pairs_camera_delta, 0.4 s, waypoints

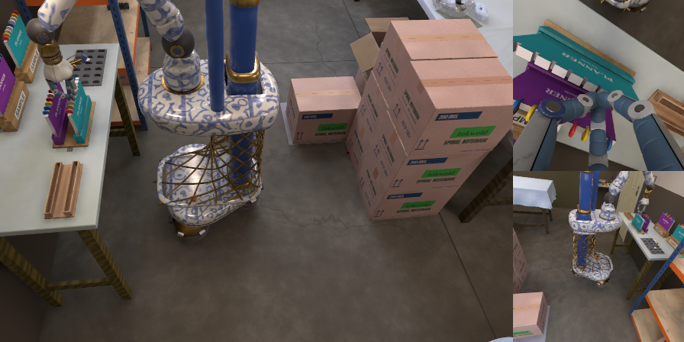R -648 -264 1367, -4 58 81, 13 81 -57, 0, tips 0 -6 146, 5 3 146, -6 3 146. Base. Camera 1915, 6 -59 -80

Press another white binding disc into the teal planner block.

position x=+1 y=-5 z=-8 rotation rx=-0.4 ry=+1.0 rz=+2.1 grip=+1 thumb thumb_x=+0 thumb_y=+1 thumb_z=-1 index index_x=-3 index_y=-2 index_z=-2 middle middle_x=+2 middle_y=-3 middle_z=-2 | base forward=-1 left=+0 turn_left=+0.0
